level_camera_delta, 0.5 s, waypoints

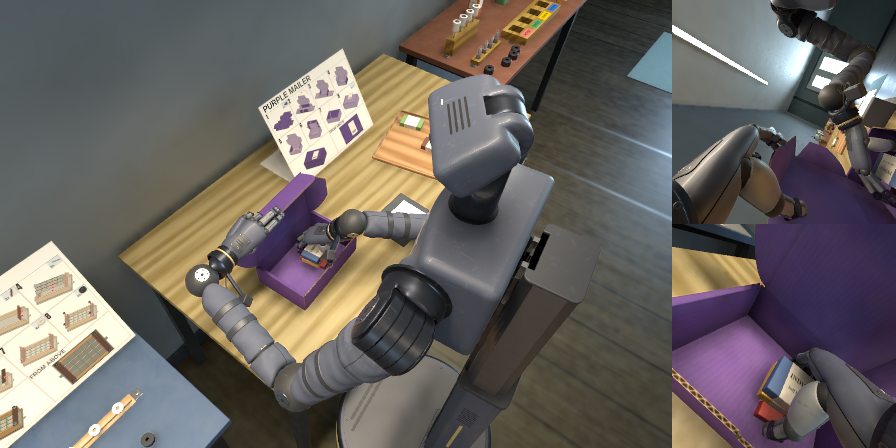R -63 1143 793, -1 100 0, -91 -1 42, 76, tips 15 2 125, 20 93 126, 4 94 126, -13 93 121, -27 92 108. L -178 926 734, 22 53 82, -65 71 -29, 83, tips 15 2 124, 24 -96 125, 6 -96 125, -10 -40 67, -21 -39 60. Base. Camera 1161, 0 78 63, 100 0 0

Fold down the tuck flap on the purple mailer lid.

R501507500500500499485t501532498i500485501m501491500r500495500 L418501409483467463501t500501500i500500500m500499500r500499498l500500499 B500500500
